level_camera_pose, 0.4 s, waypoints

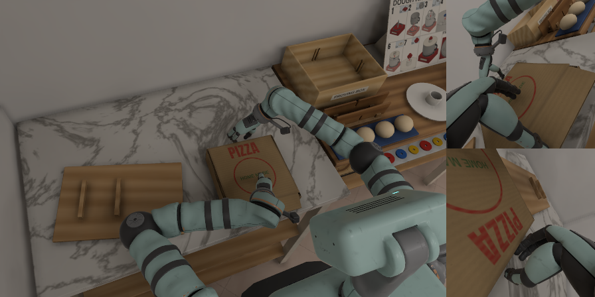R 140 954 686, -6 98 17, -94 1 -35, 24, tips 13 21 104, 18 57 105, 4 57 105. L 195 919 460, 10 99 11, -3 11 -99, 81, tips 13 10 103, 18 -89 104, 3 -90 106. Base. Camera 1009, 7 83 56, 100 -9 0
R535738421494598517406501465024t500500500i500500500m500500500 L549730365510599511497511401081t500500500i500500500m500500500 B500500500

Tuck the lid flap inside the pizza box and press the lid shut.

R535738421495598517406501465024i500500501 L549729364503595532495532405080t500499500
